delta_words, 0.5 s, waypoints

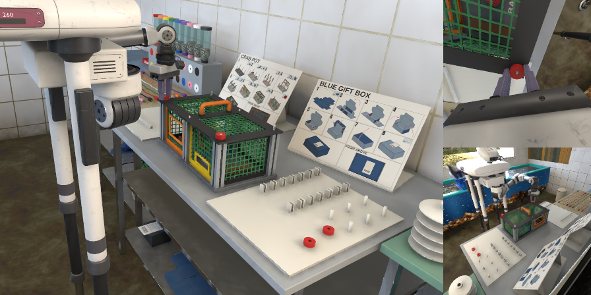R -183 416 1376, -1 100 0, -53 0 -85, 28. Base. Camera 1405, 3 41 91, 100 -6 0

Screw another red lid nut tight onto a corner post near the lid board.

R right 2 up 1 near 1 tipnear 1 cw 70 close 10 B500500500
